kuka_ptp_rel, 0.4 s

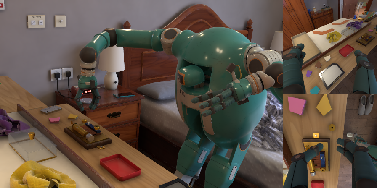R joints 67 78 -56 107 -94 83 43, 454 -324 91, 1 1 -100, -100 -4 -1, 34, tips 0 -26 145, 12 25 147, -12 25 147. L joints 12 58 34 133 -97 66 -102, 445 309 307, 76 -50 -41, -61 -78 -17, 126, tips 0 75 145, 12 -74 147, -12 -74 147. Torso joints 455. Base. Camera 1176 919 630, -61 -73 -31, -78 62 7

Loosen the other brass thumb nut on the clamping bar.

R: PTP_REL {A1 3.80, A2 -9.09, A3 0.43, A4 -1.05, A5 -2.54, A6 4.98, A7 52.44}
R: GRIP(34.7)
